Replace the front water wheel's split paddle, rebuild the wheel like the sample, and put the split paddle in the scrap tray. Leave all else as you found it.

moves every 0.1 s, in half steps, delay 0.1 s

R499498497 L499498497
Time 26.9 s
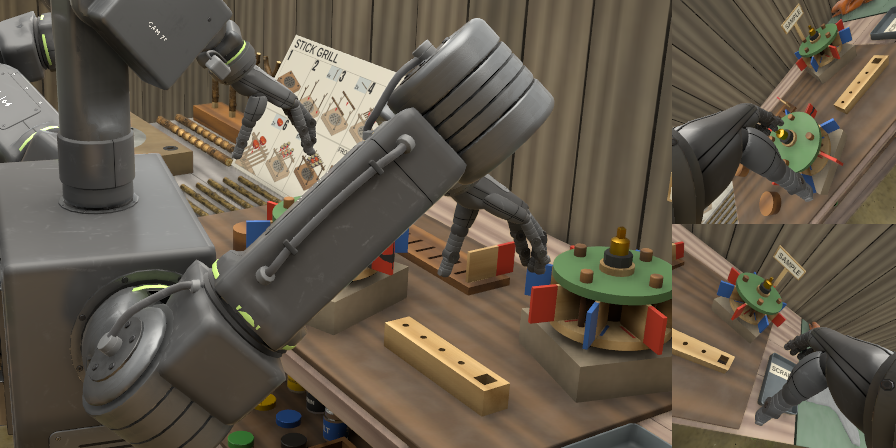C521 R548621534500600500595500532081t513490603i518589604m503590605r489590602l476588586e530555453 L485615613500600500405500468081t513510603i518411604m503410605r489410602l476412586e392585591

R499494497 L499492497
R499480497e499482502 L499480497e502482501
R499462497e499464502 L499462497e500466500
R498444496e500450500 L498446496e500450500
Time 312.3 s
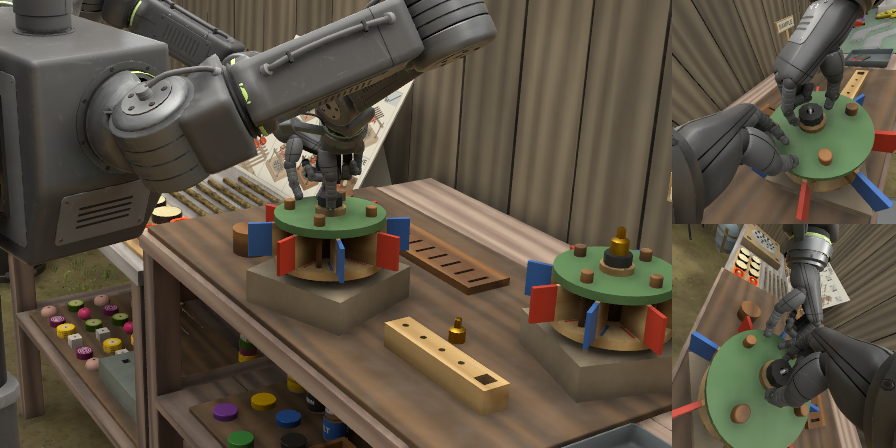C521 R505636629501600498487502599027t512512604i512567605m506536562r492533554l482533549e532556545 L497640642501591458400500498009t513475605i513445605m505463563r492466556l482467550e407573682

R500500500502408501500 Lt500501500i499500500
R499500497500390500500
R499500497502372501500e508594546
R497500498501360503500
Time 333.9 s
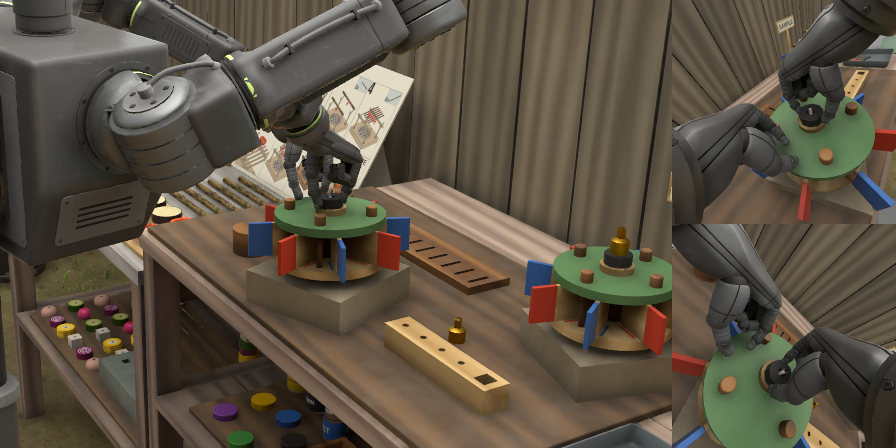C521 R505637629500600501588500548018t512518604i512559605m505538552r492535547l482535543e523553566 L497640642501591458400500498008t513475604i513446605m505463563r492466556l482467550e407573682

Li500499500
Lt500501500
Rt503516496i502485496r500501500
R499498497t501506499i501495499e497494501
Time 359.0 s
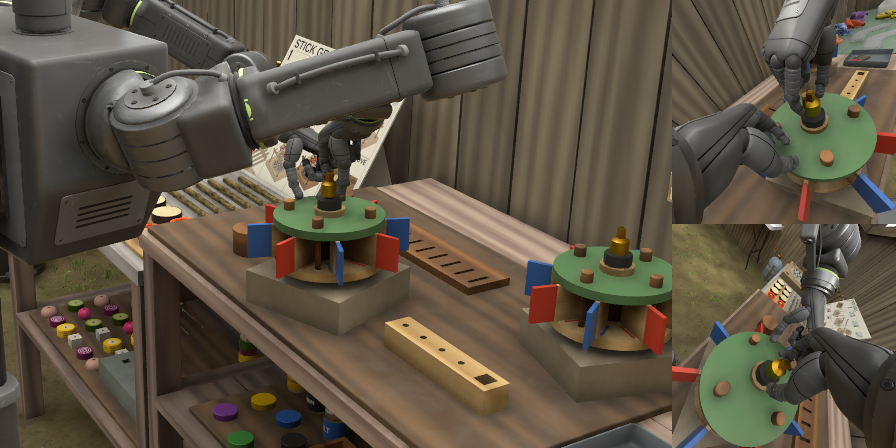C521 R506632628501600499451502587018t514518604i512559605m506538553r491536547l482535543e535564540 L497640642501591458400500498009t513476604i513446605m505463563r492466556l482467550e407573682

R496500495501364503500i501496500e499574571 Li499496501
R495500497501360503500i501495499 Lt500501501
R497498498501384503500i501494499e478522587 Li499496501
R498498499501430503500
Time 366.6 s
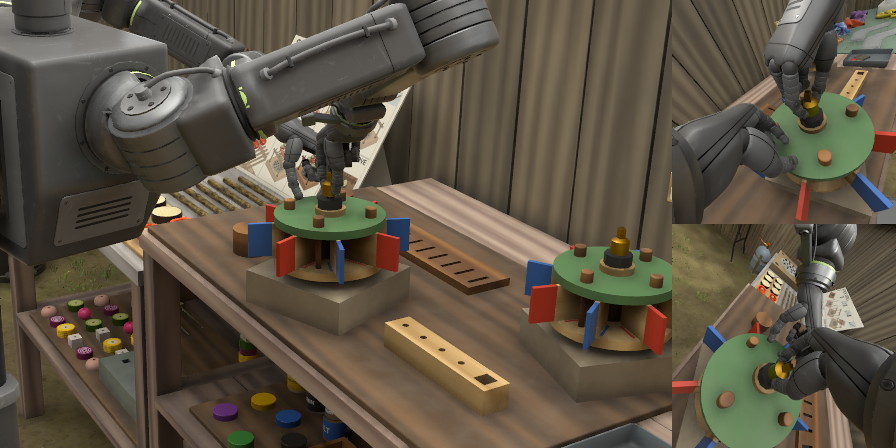C521 R505632629501600499475501597006t510527604i519555605m505537556r492534551l483533546e532557543 L497640642501591458400500498010t512476604i513444605m505463563r492466556l482467550e407573682

R497498501502616501500t509523490i497478490m500500498r500500498l500500498
R499498502504628498500 Lt500501501
R501496503504632498500t513522490i496477490m500501499r500501498l500501499e477500579
R498496503502634497500e456480601 Lt500501501
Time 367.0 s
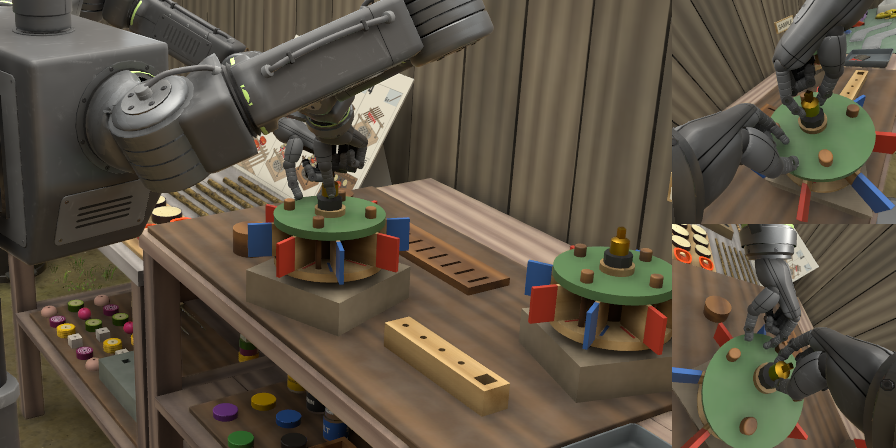C521 R505633628499600499541501591004t508529603i521554605m505537554r492533549l482533544e531555547 L497640642501591458400500498010t512477604i513444605m505463563r492466556l482467550e407573682

R499498502501626498500t513524490i496477490m500501499l500501499e430458610
R497498501499590497500
R500496500499548497500t513525488i498478490r500501499l500501499
Rt508526488i502479492 Lt500503500
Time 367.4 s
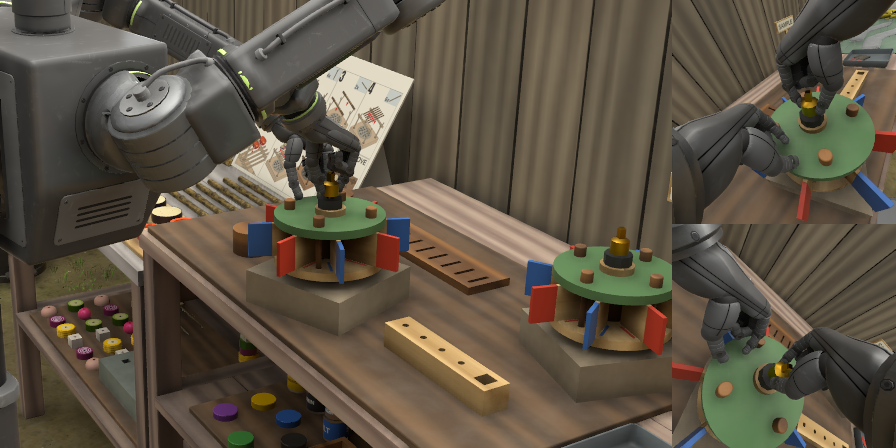C521 R505633629500600500588500547008t515526604i513555605m505538553r492534548l482534543e522550563 L497640642501591458400500498010t513476605i513444605m505463563r492466556l482467550e407573682

hold
R497498501t500525489i503480492r499501499
Lt501503501
Rt499519493i503484494r500501500
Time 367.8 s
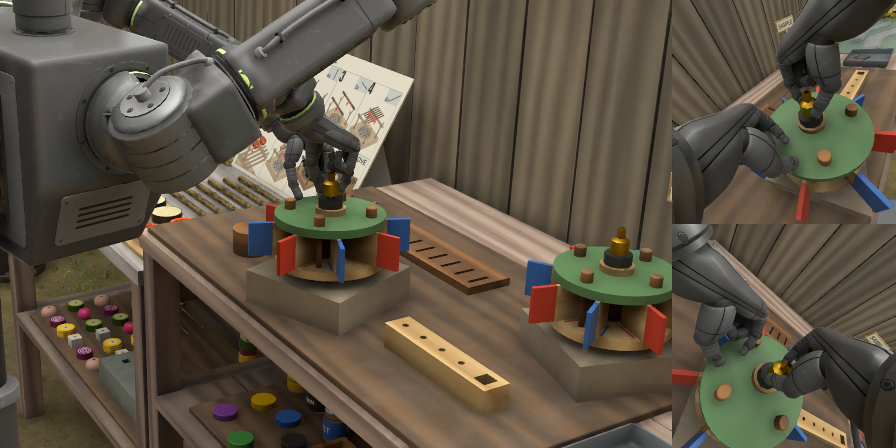C521 R505633628500600500590500544007t520527604i512555605m505538553r492536547l482535542e521549565 L497640642501591458400500498011t513477604i513444605m505463563r492466556l482467550e407573682

R497496501t500506498i501494498r501500500e494492503 Lt500503501
Rt501499500i501500500e489486503
R499494502t501499500i500501500r500499500
R498496499500492500500t501499500i500501500
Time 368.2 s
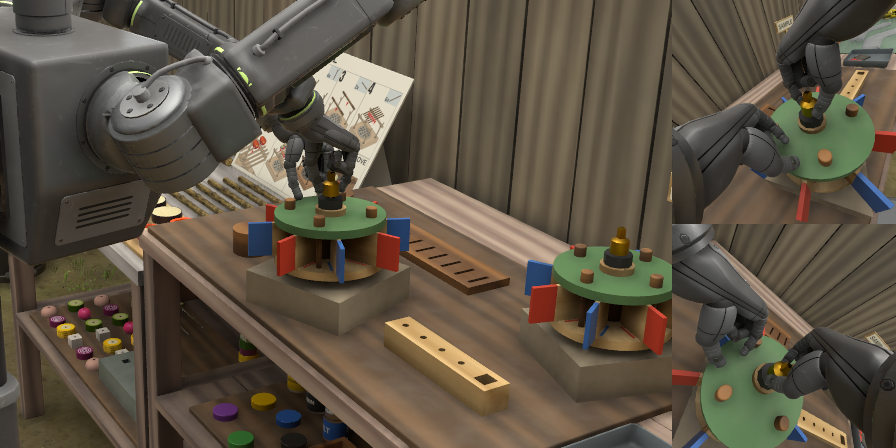C521 R505632629500600500590500544010t520525604i513556605m505538553r492536547l482535542e520548565 L497640642501591458400500498011t513477605i513444605m505463563r492466556l482467550e407573682

R498498499500452500500t501499500i500502500
R499500497499406502500t500497499i500503500e541508429
R499500497499370502500i500503500e557524401
R500500496499358502500t497495500i500502500m500499503r500500501l500499502e564546394 Lt498504500
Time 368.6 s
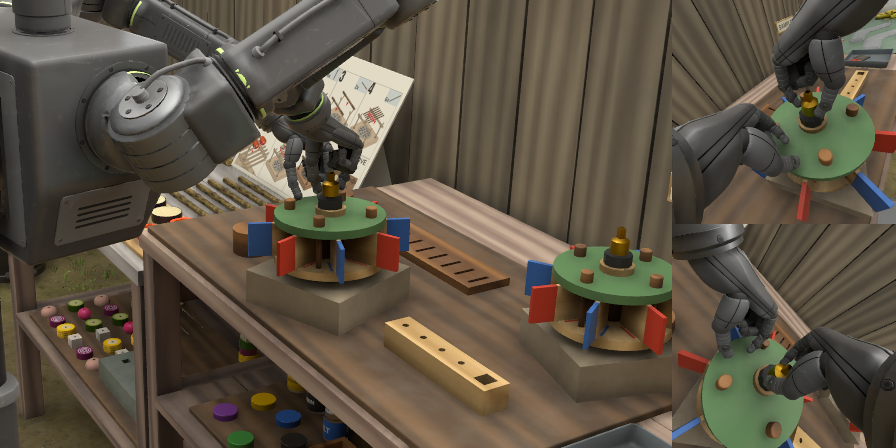C521 R505632629500600499571501571013t521523604i513559605m505538553r492535547l482535542e522548560 L497640642501591458400500498011t514477605i513444605m505463563r492466556l482467550e407573682

R500500496502368501500t495497501i500500501m500500505r500499505e557560408
R502500497502384501500t494498501m500500505r500499504l500498505
R500498500503396502500t495499500i500499500m500500505l500500503e523534465
R499496502503400502500m500500502r499501503l500500502 Lt499500500i499500500
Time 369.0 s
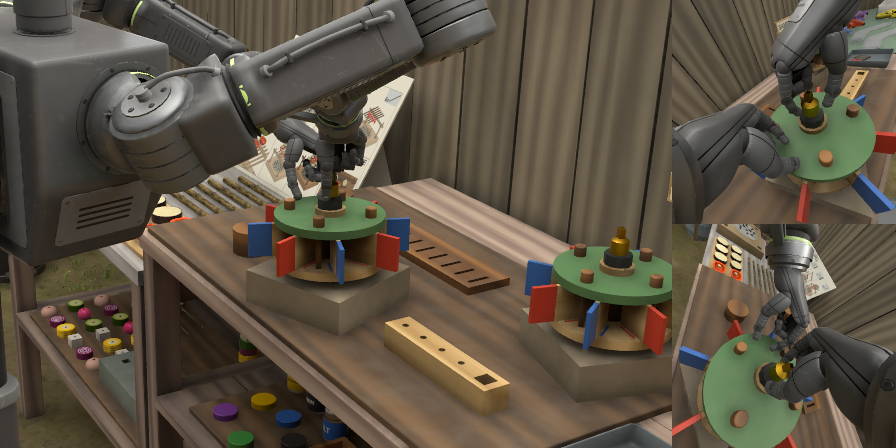C521 R505633628500600498501502600017t515519605i513560606m505537558r492534551l482533546e531555545 L497640642501591458400500498012t513479604i513445605m505463563r492466556l482467550e407573682

R499496502503400502500m500500502l500500501 L497504498t500493499i501505499m500500499r500500499l500500499
R502498501502396501500t499500500m500500502r500501503l500500501 Lt500487497i501511497m500500497r500500497l501500498
R500502500502382501500r500500502l500500501 Lt501485496i502513496
R498502499501366503500m500500502l500500501 Lt499504501i499495502m500500501r500500501l500500501
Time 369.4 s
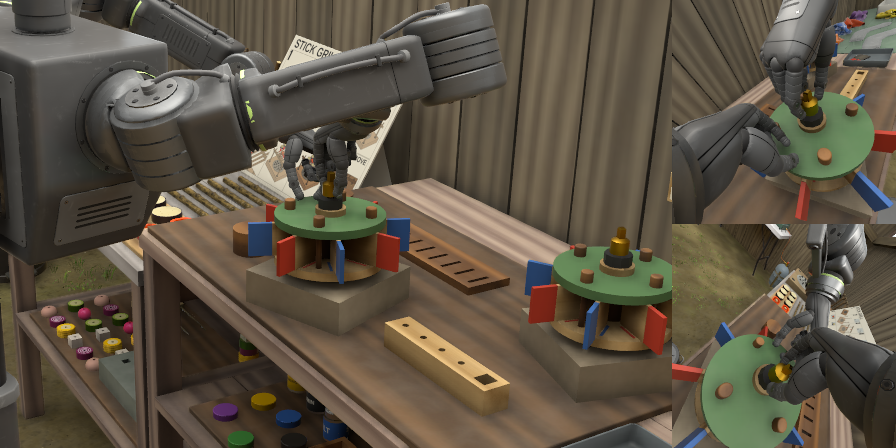C521 R505632629501600499445502583017t513519604i513560605m505537560r492535554l481534548e536566541 L497640642501591458400500498001t514471603i514452603m505463561r492466554l482467549e407573682

R497500498501356503500e492572583 Lt498511503m500500502l500500501
R494498499501364503500r500499501l501500501e477536600 Lt498514503
R496498500501406503500m500500501 Lt498511502i499492502
R496500500500452500500 Lt498509501i499492501
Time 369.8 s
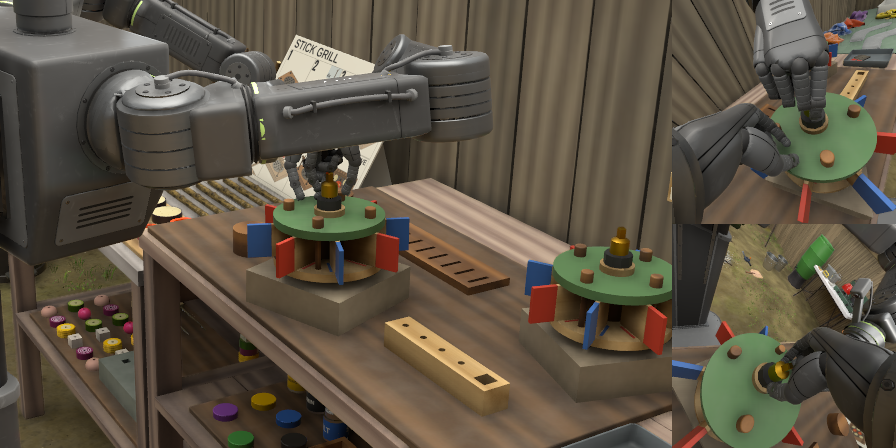C521 R505632629500600500402500518017t513519604i513560605m505537561r491534555l482534549e536579553 L497640642501591458400500498007t514476604i513449605m505463562r492466555l482467550e407573682

R499500497500484500500 Li499492501
Rm500500501l500499501 Li499492500
Rm500500501 Lt498504500
Li499494500
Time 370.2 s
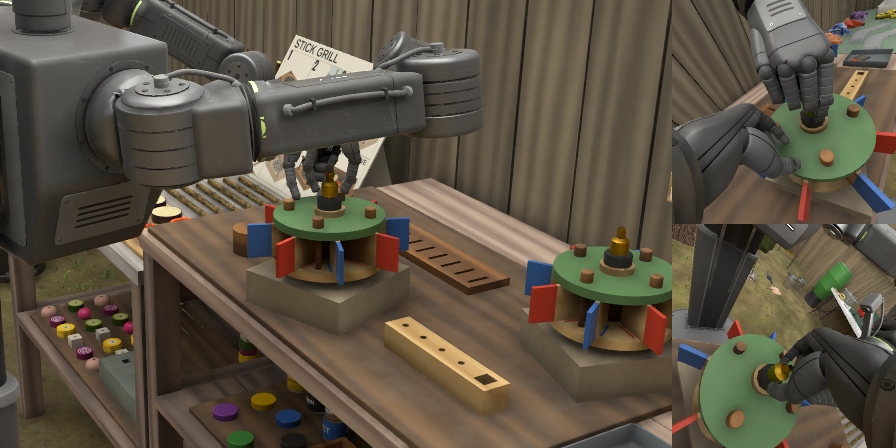C521 R505632629499600500400499505017t513519604i513560605m505537562r492534556l482533549e534580558 L497640642501591458400500498014t513480605i513444605m505463562r492466555l482467550e407573682

R499500497501506498500t500503500i500498500 Lt497503500
R498498496501526498500t500504500i500496500 Lt497502500
R497498494500544500500e510484467 Li499497501
R497498494500538500500t499504500i500496500 Lt497501500i499498501
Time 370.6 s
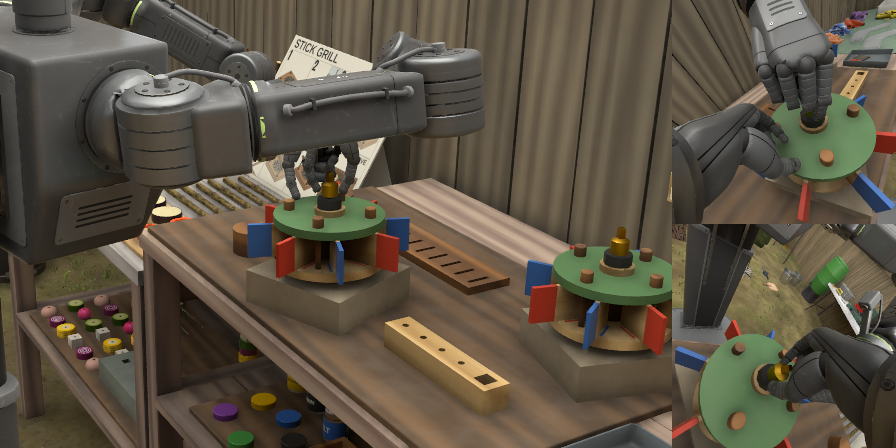C521 R505632629500600500401500513013t513522604i513558605m505537562r492534556l482533550e534579557 L497640642501591458400500498015t513480604i513442605m505463562r492466555l482467550e407573682

R499500495500522500500t500499500i500496500
Rt500501500i500499500 Lt497500500
R500502500500512500500t502511497i502490497m500500498r500500499l500500499 Li499499501
R501502498500550500500t503522493i503481493m500500497r500500497l501500498 Lt498499501
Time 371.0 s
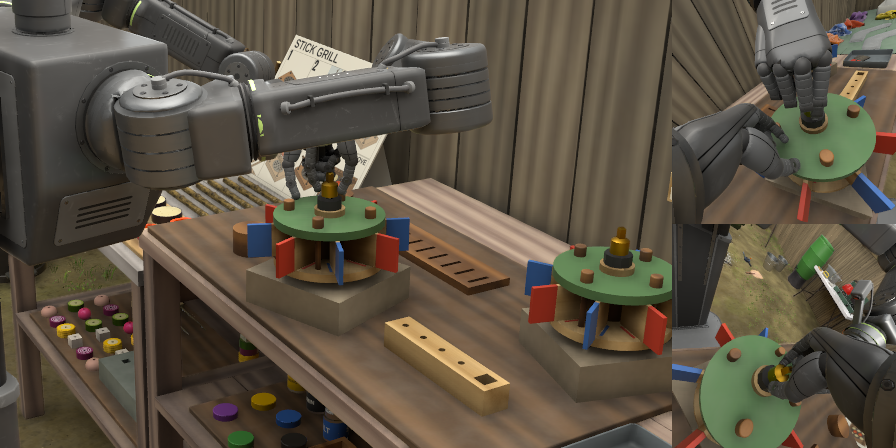C521 R504632628500600499404500527011t512522604i513555605m505537562r492534555l482533550e535577552 L497640642501591458400500498015t512480604i513442605m505463562r492466555l482467550e407573682

R499502497500592500500t503526490i504476490
R500500496501622498500m500500497l501500498e504438433 Lt498498500i499500500
R499500497503628499500t503525490r500500498l501500498 Li499500500
R499500497503616499500i505476490m500500497r500500498e471382479
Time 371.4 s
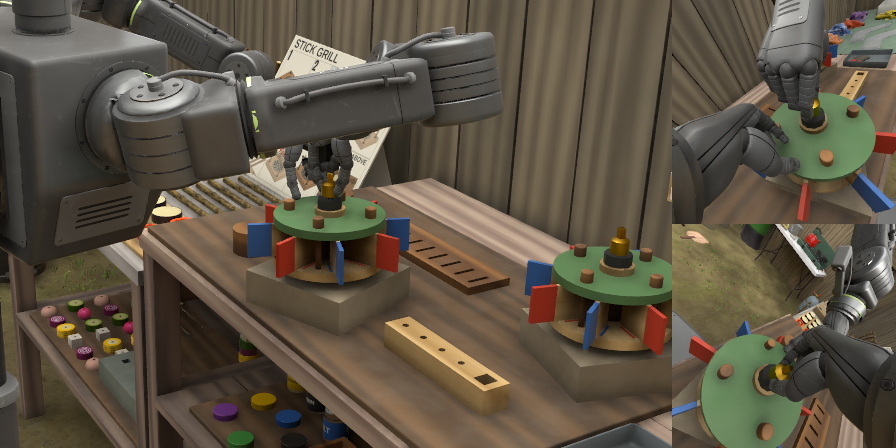C521 R505632628501600498430502571008t513525604i513554605m505537559r492534553l483533547e537573545 L497640642501591458400500498014t512479605i512442606m505463562r492466555l482467550e407573682

R497498498503598502500r500500498l500500498 Lt499498500i500501500
R498500496502586501500m500500497r500500498l500500498e456402521
R496500495499590502500e480462514 Lt500497499i500502499
R498500496500602500500m500500498r500500498l500501498
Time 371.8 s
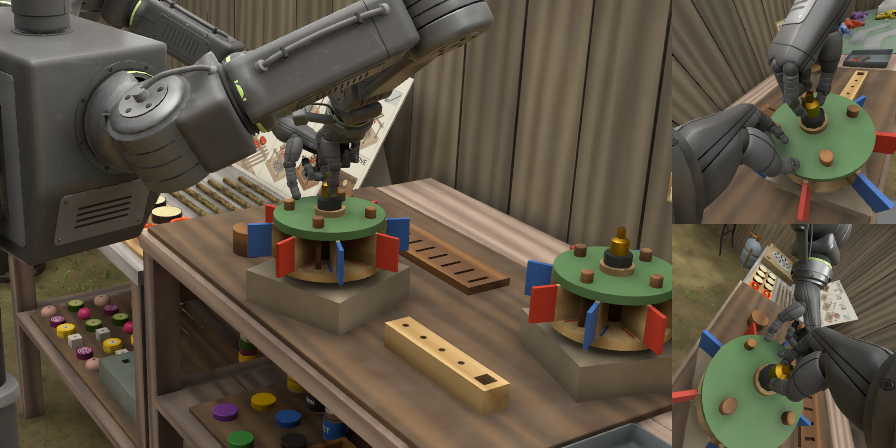C521 R504632628500600499482501598008t513525604i512555605m506537556r492533550l482533545e531553544 L497640642501591458400500498014t512479605i512442606m505463562r492466555l482467550e407573682

R501500498503616499500m500500498r500501498 Lt499497499
R502498501504628498500t503522491m500500498 Lt499497499i499502500
R500498500502634497500e469494590
R498498499501636498500e442470609 Li500502500
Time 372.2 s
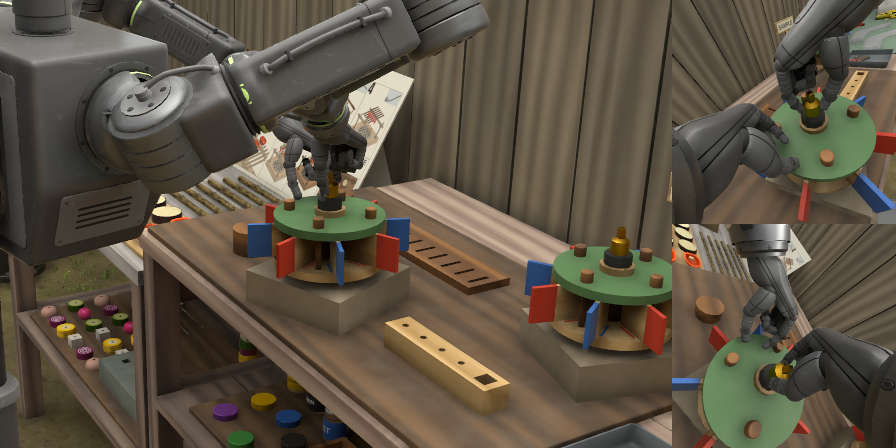C521 R504633628499600499549501587008t514526604i512555605m506537553r492534548l482534543e530554549 L497640642501591458400500498012t512477604i512443605m505463562r492466555l482467550e407573682

R498498499500610496500t501523491r500501499l500501499e434460598 Lt500499500
R498498496500568496500
Lt501500500
Rt500520493i504478491m500501499r499501499 Lt501502501
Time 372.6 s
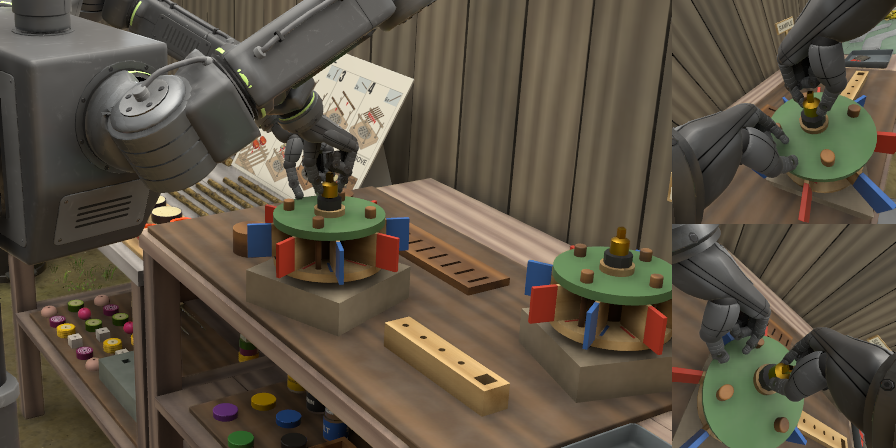C521 R504632628501600500589500545008t514525604i512554605m506537553r492535548l482535543e521549564 L497640642501591458400501498010t512476604i513443605m505463562r492466555l482467550e407573682

Rt499512496i503486495
Rt499515495i503484494
R499498497t499508498i501492498
R499496497t500501500i499500500m500499501r501500500 Lt500502500
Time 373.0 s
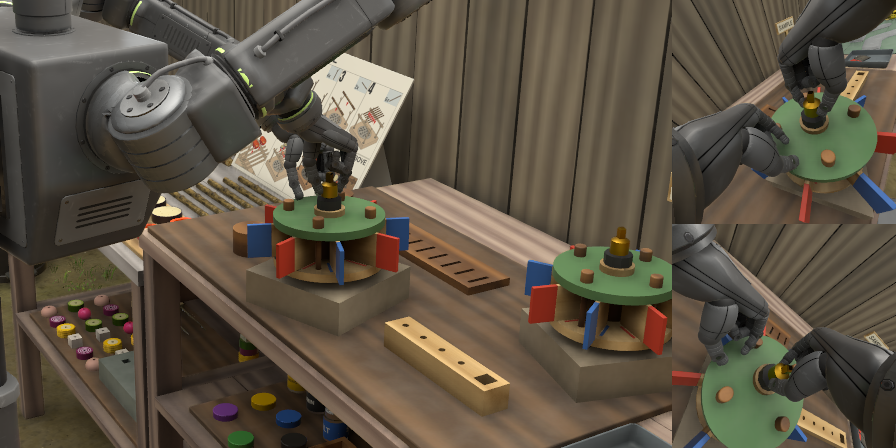C521 R504632628501600500590499544009t514525604i513554605m506538552r491536547l482535543e520549565 L497640642501591458400501498010t513476605i513444605m505463562r492466555l482467550e407573682

Rt500499500i499501500
Ri500501500 Lt500503500i499501500
R501498498499474502500t500499500i500501500e509496480
R500500500499428502500t500498500i500502500
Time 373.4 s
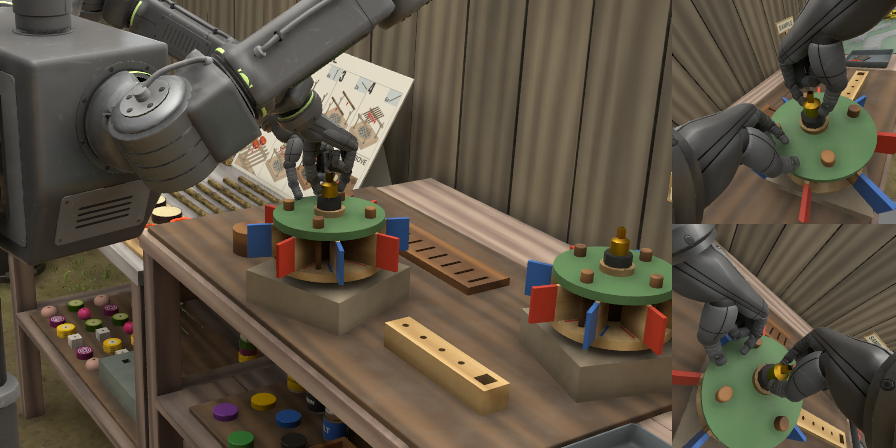C521 R504632628501600500590500544012t514523604i512557605m506537553r492536547l482535542e520549565 L497640642501591458400501498012t513478604i512444605m505463562r492466555l482467550e407573682

R501500498499384502500t500497500i500503500e544506412 Lt500499500
R500500496501362503500i500502500e559530393 Lt500499500
R500498496502364501500t500498500m500500503r500499503l500498502e556544398
R499498497502378501500t499499500m500500505l500498504e541542424
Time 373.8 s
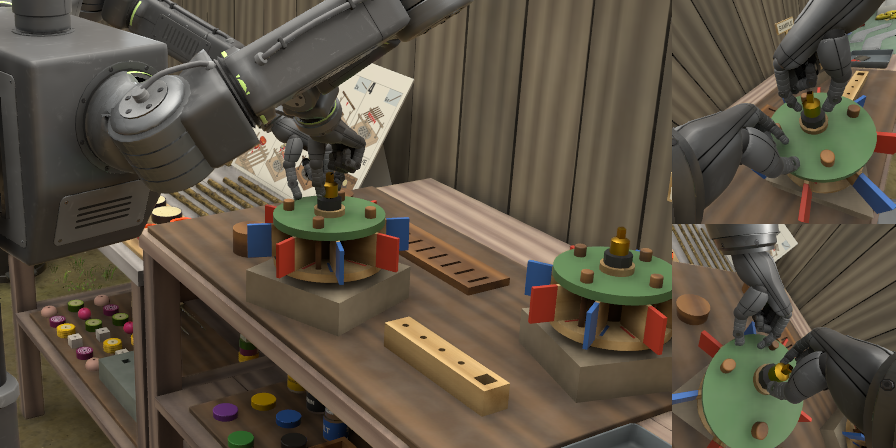C521 R504632628500600498545502590016t514520604i512559605m506537553r492536547l482535543e526550553 L497640642502591458400501498012t513478604i512444605m505463562r492466555l482467550e407573682

R499500497502392501500t499499500m500500505r500498504l500499503
R500498500503400502500m500500505r499499505l500500505e519532472
R501496503503404502500m500500502
R501498503503404502500m500500502
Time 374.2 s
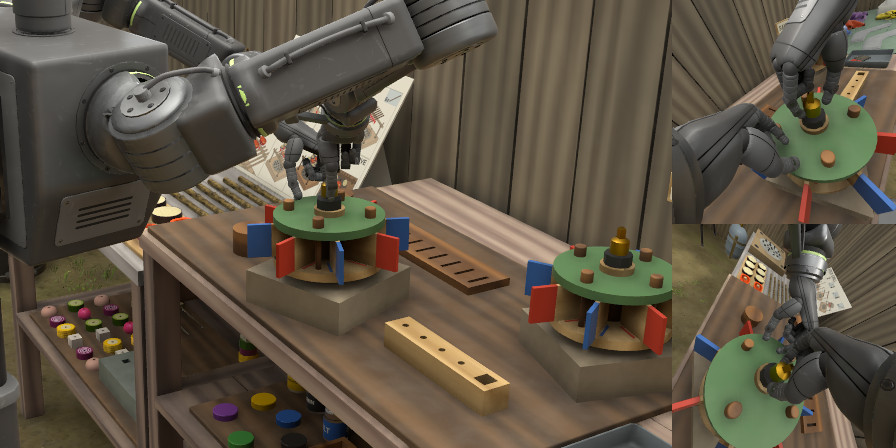C521 R504632628500600498481502598017t513519604i512560605m506537559r492534553l482533548e532555543 L497640642502591458400501498012t513478605i512444605m505463562r492466555l482467550e407573682

R500500500502394501500m500500502r500500502
R498500499501378503500
R497500498501364503500l501500501e504584562
R497500498501354503500m500500501
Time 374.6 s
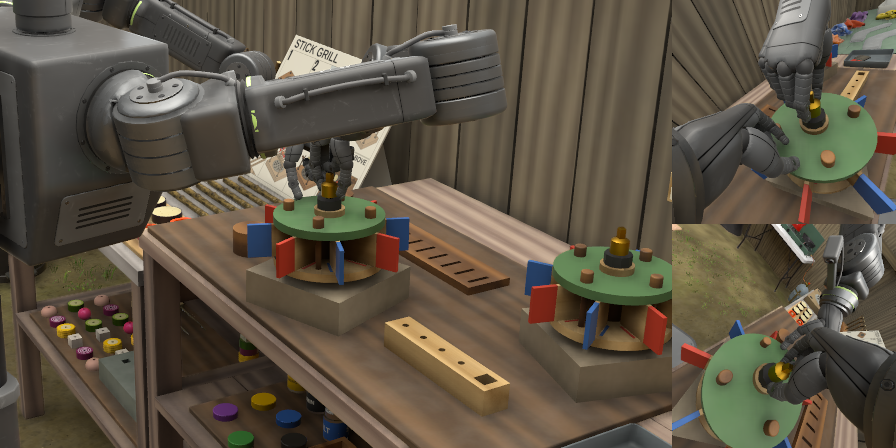C521 R505632628501600498426502567017t513519604i512560605m506537561r492534555l482533549e537571543 L497640642501591458400501498012t513478605i512445605m505463562r492466555l482467550e407573682

R496498500502374504500e478530591 Li500499500
R496498500501420503500m499500501 Lt500499500i500499500
R495500497500464500500m499500502
R498500496
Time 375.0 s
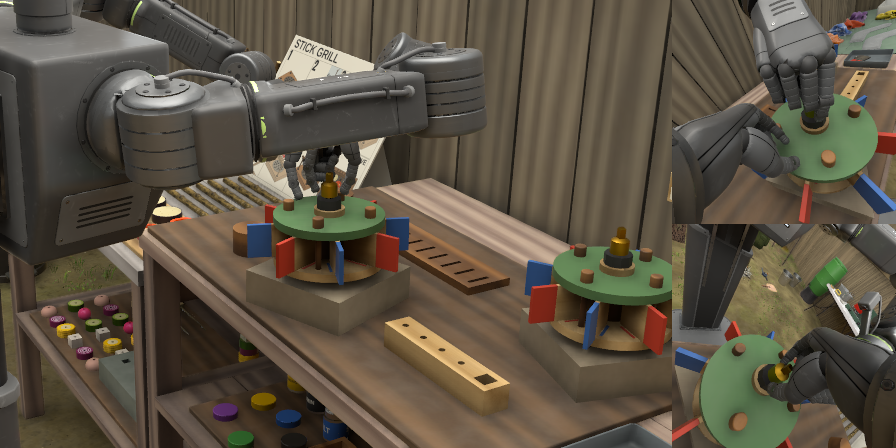C521 R505632629499600500400499507017t513519604i512560605m505536561r492534555l482533550e535579556 L497640642501591458400501498011t513477604i513444605m505463562r492466555l482467550e407573682

Lt499500500
hold
R499500497501506498500t500504500i500495500
R499500497501518498500m500500501
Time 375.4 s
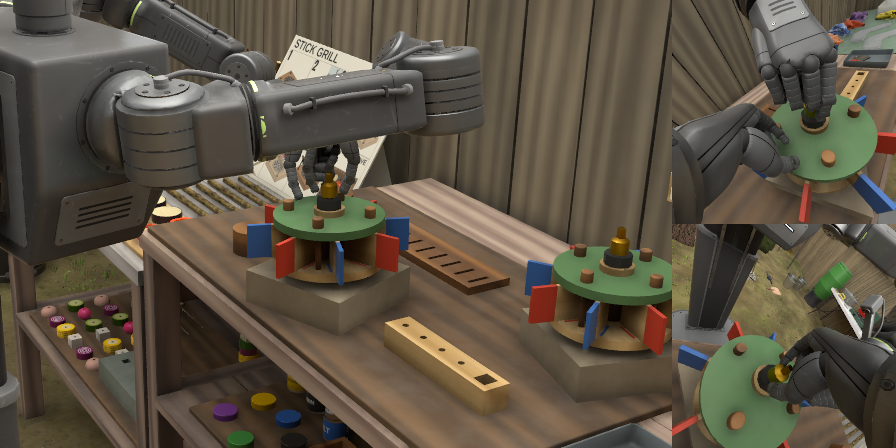C521 R504632628499600499400499505016t513519604i512560605m505536562r492534555l482533550e534579558 L497640642501591458400501498011t513477605i513444605m505463562r492466555l482467550e407573682

R498500496501524498500t500504500i500495500 Li499499501
Rt500504500i501495500
R498502496500510500500t500499500i500498500 Lt498501500
R499502497t501509498i501490497m500501499r500500499l500500499 Lt500501500
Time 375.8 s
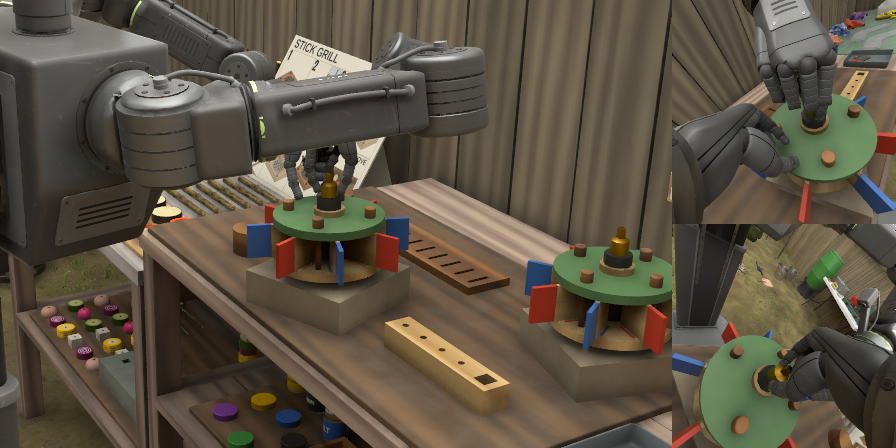C521 R504632628500600500401500516011t513522605i513555606m505536562r492534555l482533550e535578555 L497640642501591458400501498011t512477604i513444606m505463562r492466555l482467550e407573682

R499502497500522500500t502519494i503481493m500500498r500500497l500500498e504490486
R499502497501566498500t503526490i504475489m500500497 Li499498500
R500500496501608498500i504477490l500500498
R500500496501632498500t504526490i503476489m500500497r500500498l501500498e505434422
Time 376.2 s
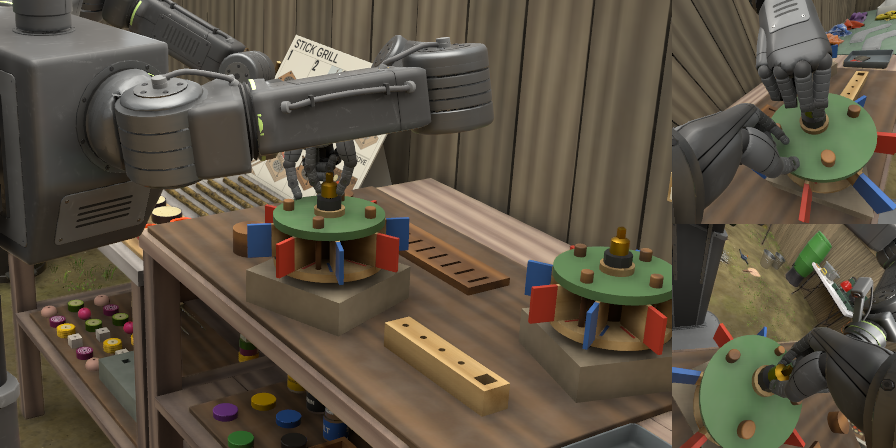C521 R504632628501600499407501537008t512524604i515553605m505536559r492534553l482533548e536577552 L497640642502591458400501498012t512478604i513444606m505463562r492466555l482467550e407573682

R499500497503630499500r500500498
R498500499502614501500t506525490m500500497r500500498l500500498e472386481
R498498499503598502500
R499500495502588501500m500500497r500500498l500500498e454400520 Li500499500
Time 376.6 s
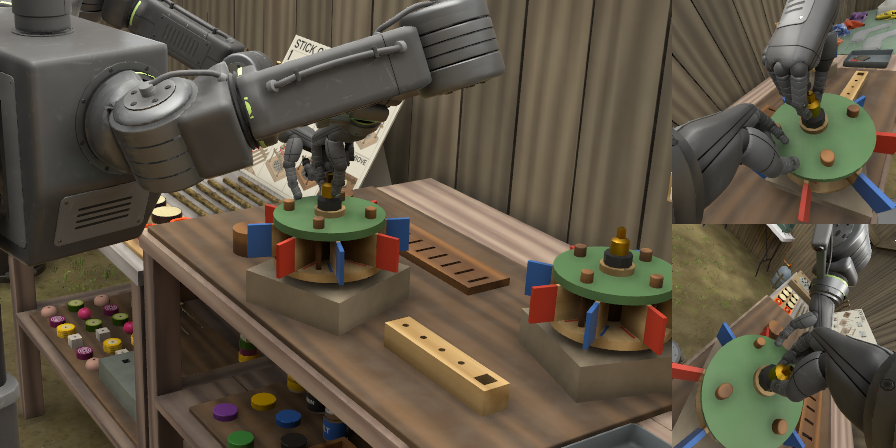C521 R504633628501600499456501590008t511525604i514553605m505536556r492533551l482533546e535563542 L497640642501591458400501498012t513478604i512444605m505463562r492466555l482467550e407573682

R497500494500588500500e480460511
R499500495500594500500e509522505
R499500497503604499500m500501499r500501498l500501499 Li499499500
R501498498503618499500
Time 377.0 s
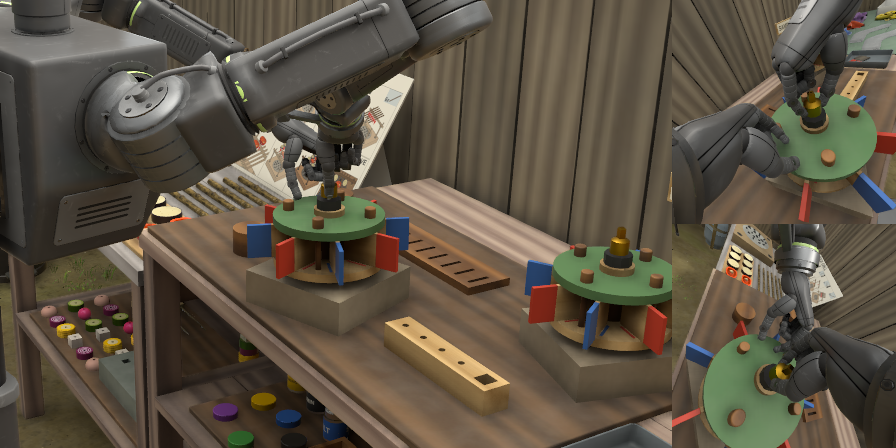C521 R504633628500600498508502600007t512526604i514554605m505536554r492533549l482533544e530553544 L497640642501591458400501498012t513478604i513444605m505463562r492466555l482467550e407573682

R498498499503630499500e476500581 Lt500499500
R497500498501638498500e447470608
R497498498502626497500e425446611 Lt500499500
R498498496500586496500
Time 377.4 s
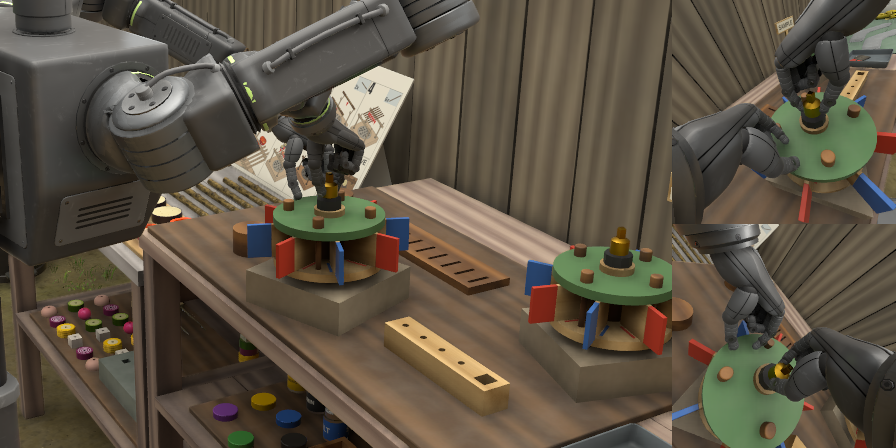C521 R504633628499600499575501567008t514525604i514554605m505537553r492534548l482534544e528555555 L497640642501591458400500498012t513478604i513444605m505463562r492466555l482467550e407573682

Re462472543
Rt504524491m500501499r500501499l500501499
Lt499500500
hold
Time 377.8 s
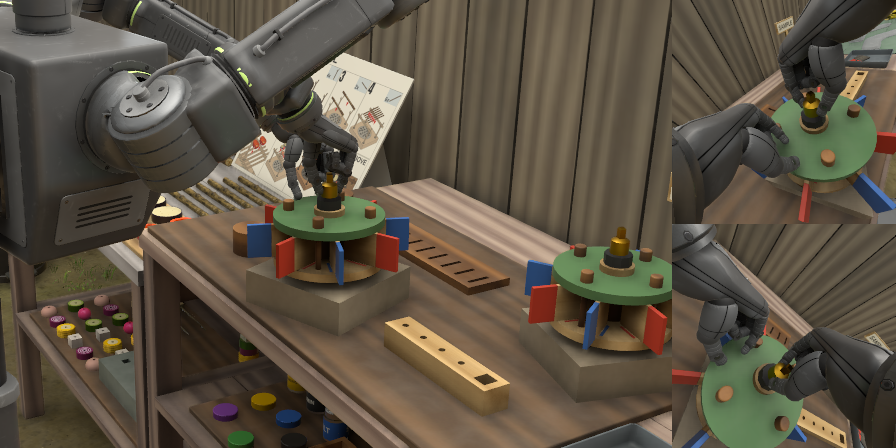C521 R504633628500600500590500544008t515525604i514554605m505538553r492535547l482535543e520549565 L497640642501591458400500498011t513477604i513444605m505463562r492466555l482467550e407573682

Rt502516495i502483494
R498498499t500504499i500496499e495494501
R498496499t499499500i500501500e492490502 Li499499501
Rt499499500i500501500e493490500
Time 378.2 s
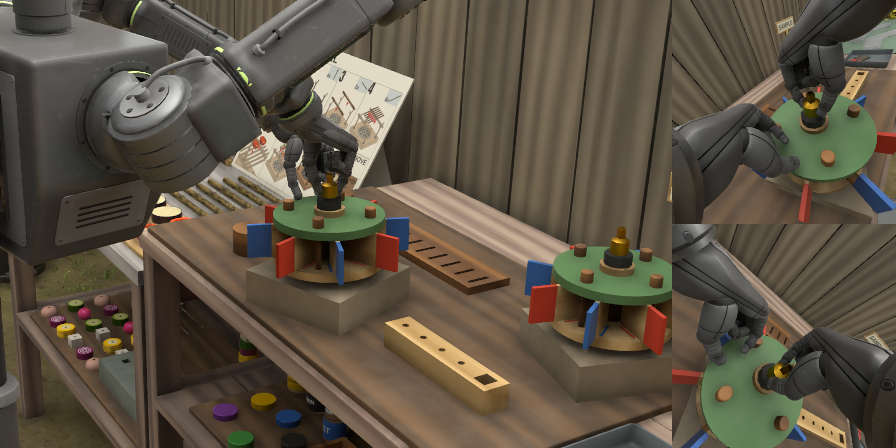C521 R504632628500600499590500544010t515525604i514555605m505538552r492535547l482535543e520548565 L497640642501591458400500498011t513478604i513444605m505463562r492466555l482467550e407573682

R499498497502486501500t499498500i500501500
R499500497502442501500t499498500i500501500
R499500497499396502500t500496500i501503500 Li499499500
R499500497499366502500e565536395
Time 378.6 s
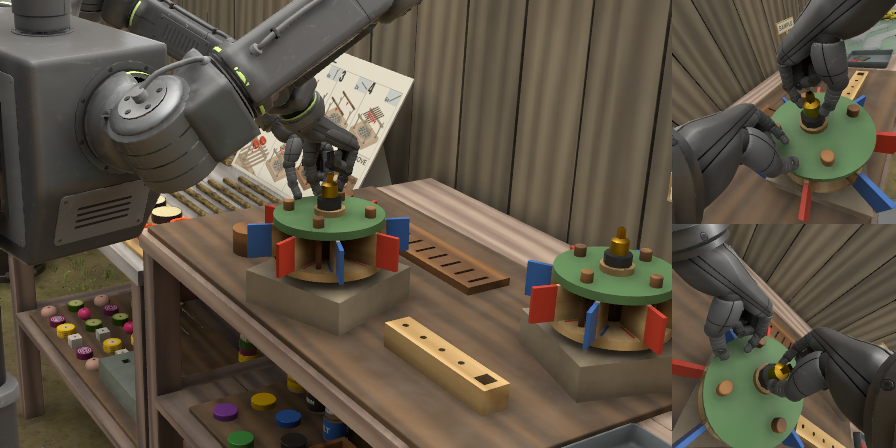C521 R504632628500600500580500559014t514522604i514558606m505538552r492535547l482535543e520547563 L497640642502591458400501498011t512477604i512444606m505463562r492466555l482467550e407573682

R500500496500360500500e563548395
R502500497502374501500i499500500m500499503r500500501l500499501e550548413
R502498497502388501500t499499500i498499500m500499505r500499503l501498503
R500498500503400502500m500500506r500499506l500499504e521534468 Lt501500500
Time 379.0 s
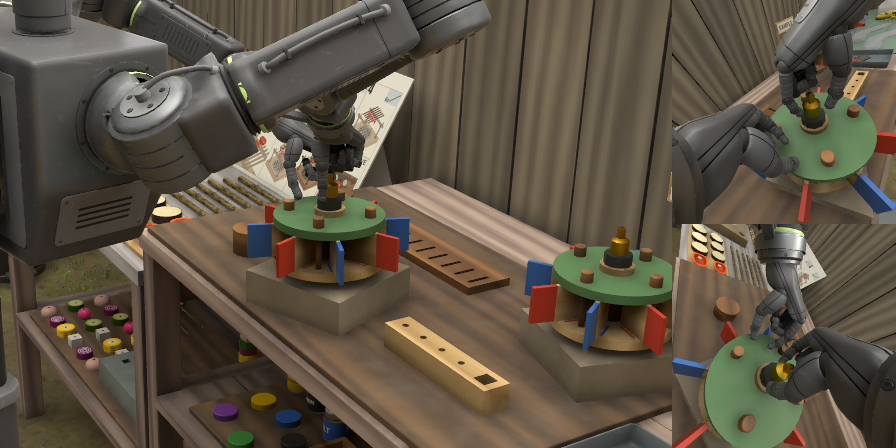C521 R504633628500600498515502599017t515519604i514560606m505537554r492535548l482535543e530553546 L497640642501591458400501498011t512478604i512444605m505463562r492466555l482467550e407573682

R501496503503404502500m500500505e530564471
R501498503503404502500t499500500m500499503l500500501
R501500498502398501500m500499503r500500502l500500501
R499500497501382503500m500500502l500500501 Li500499500
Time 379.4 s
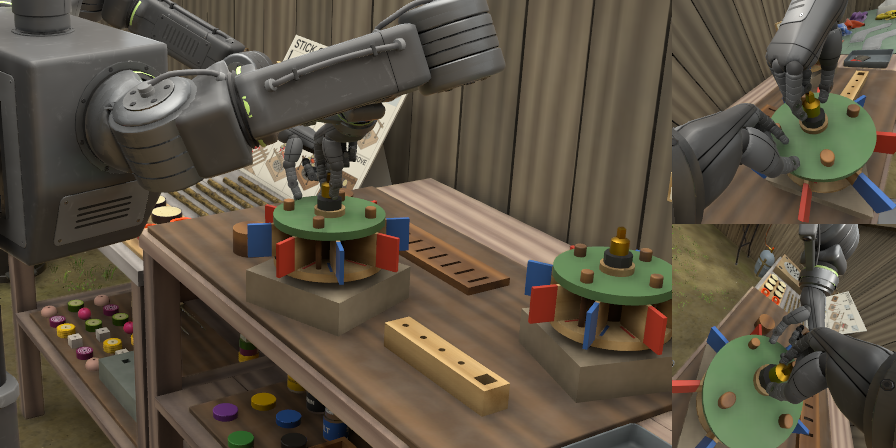C521 R504632628501600499458501591017t513519604i513560606m505537560r492534553l482534547e535562541 L497640642502591458400501498012t513478604i512444605m505463562r492466555l482467550e407573682

R497500498501368503500i499500500m500500502r500500502e506586559 Li500499500
R497500498501356503500l501499503
R496500500501364503500m500500502e478538598 Lt499500500
R494500499501404503500
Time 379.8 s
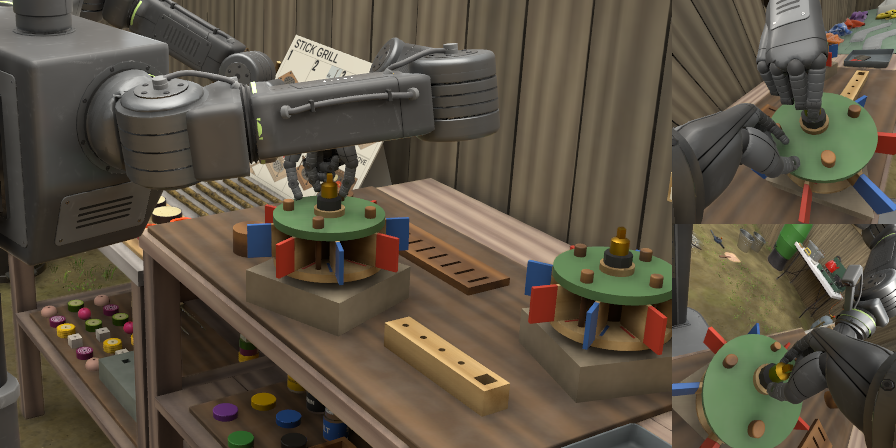C521 R505632628501600500407501536017t513519604i512560606m505536561r492534555l482533549e537577548 L497640642501591458400501498011t513478605i513445605m505463562r492466555l482467550e407573682

Rm500501502 Li499498500
Rm500501502
Rm500501502
hold
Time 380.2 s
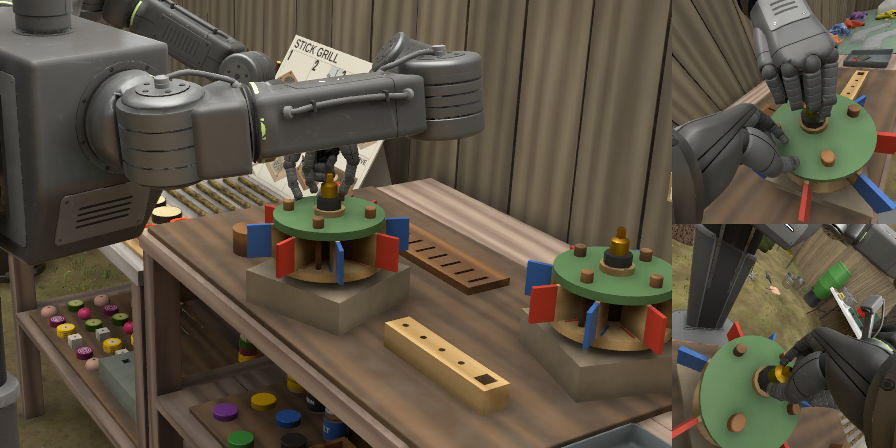C521 R504632628499600500400499506017t513519604i512560606m505536562r492534555l482533550e534580557 L497640642501591458400500498011t513477604i512444605m505463562r492466555l482467550e407573682

Rt499503500i500495500
R501500498501512498500t499505500i500493500m500500501 Li500499501
R501500498501520498500i501493499
R501500498500518500500t500505500i501492499
R501502498500510500500t501506499i501492498
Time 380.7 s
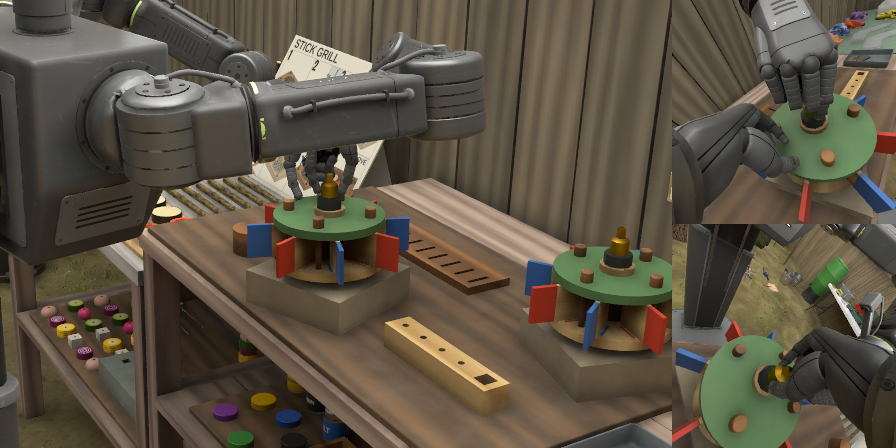C521 R504632628500600500401500511012t512522605i513555606m505536562r492534555l482533550e535580556 L497640642501591458400500498011t513477604i513444605m505463562r492466555l482467550e407573682

Rt502516495i502483494m500500498r500500498l500500498 Lt499501500
R498502499500512500500t503524491i504476489m500500497e501492494
R499502497501552498500t503526490i505474488r500500497
R501500498499596497500t503525490m500500497l501500498e514464432 Li499499500
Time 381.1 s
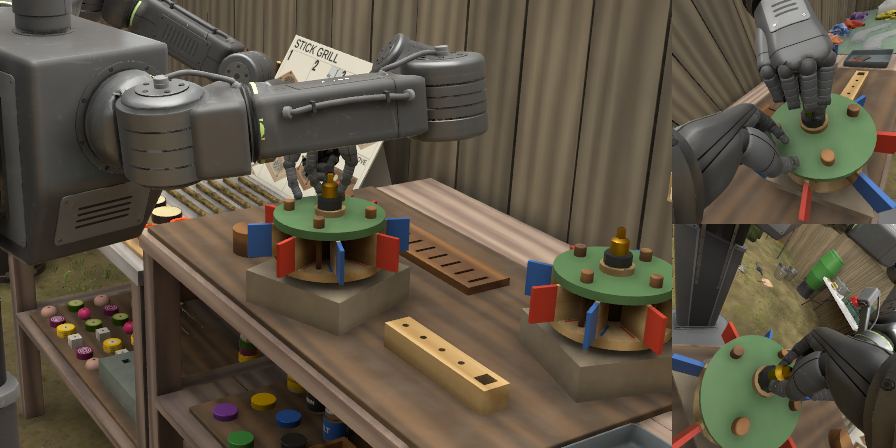C521 R504632628500600500401500516009t512524604i513553605m505537560r492534554l482533549e535580555 L497640642501591458400501498011t513477604i513444605m505463562r492466555l482467550e407573682

R500500496501626498500t504525490r500500498
R500500496502634501500m500500497r500500498l501500498e496418438
R499498497503622502500r500500498l500500498
R498498499503606502500
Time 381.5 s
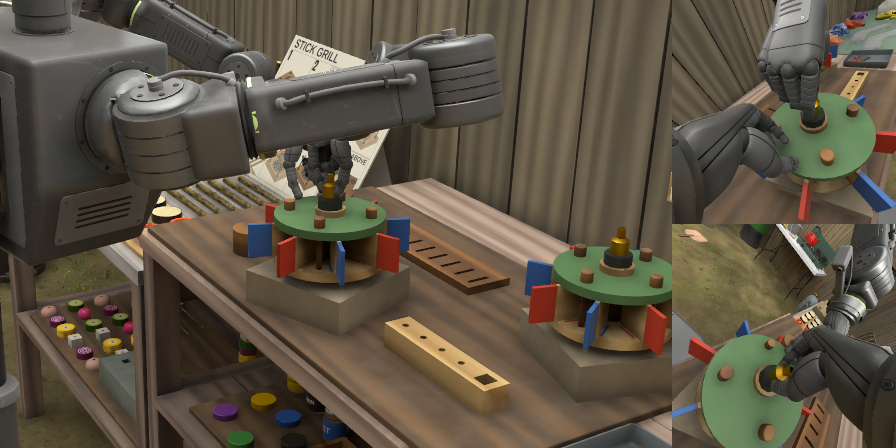C521 R504633628501600499431502572008t511524604i513553605m505537557r492534551l483533547e537571543 L497640642501591458400501498011t512477604i512443605m505463562r492466555l482467550e407573682

R498500496502594501500t506524490m500500498r499500498l500500498e464408510
R498500496500594500500e486468508
R498500496500600500500e507522508 Li499500501
R501500498501612498500m500501498r500501499l500501499
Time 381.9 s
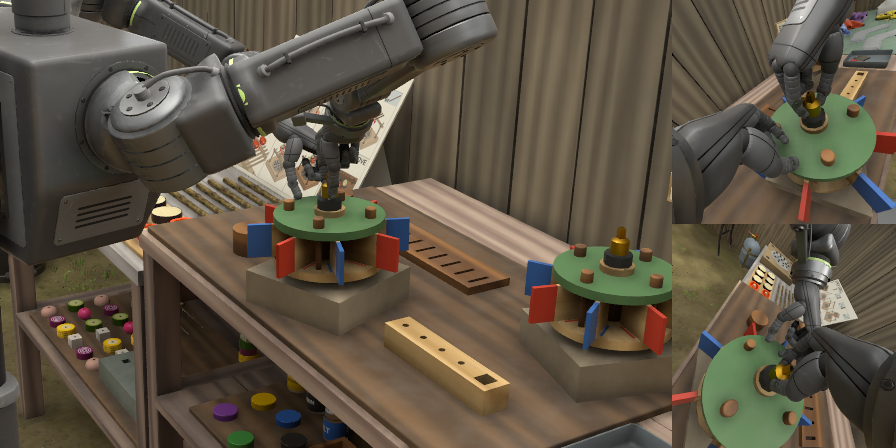C521 R504633628500600499484501599008t512525604i513554605m505537555r492534549l482533544e532555543 L497640642501591458400501498012t512477604i513443605m505463562r492466555l482467550e407573682

R501498498503624499500 Li499500500
R499498497501634498500e471490590 Li499499500
R497498498501640498500e435446617 Lt501500500
R498498499500626496500r500501499l500501499e412420618
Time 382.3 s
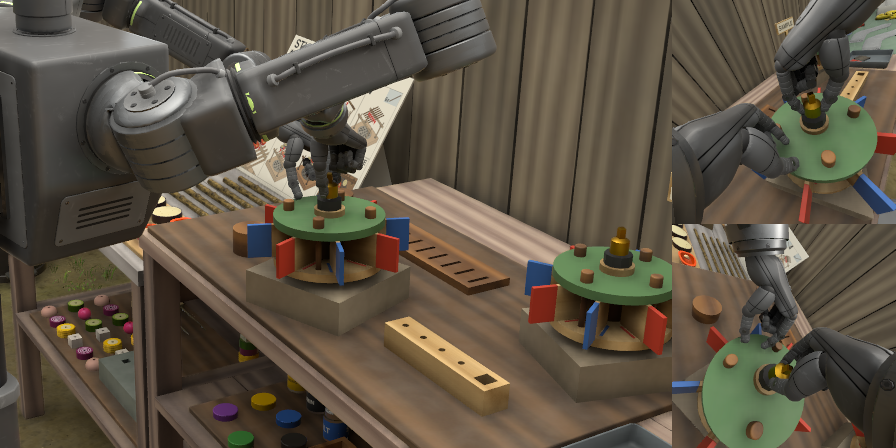C521 R504633628499600499552501586008t514525604i513554605m505538553r492534548l482534544e532559550 L497640642501591458400501498012t512478604i513445605m505463562r492466555l482467550e407573682

R499498497500582496500e427436583 Lt501499500i500498500
hold
Li499498500
hold
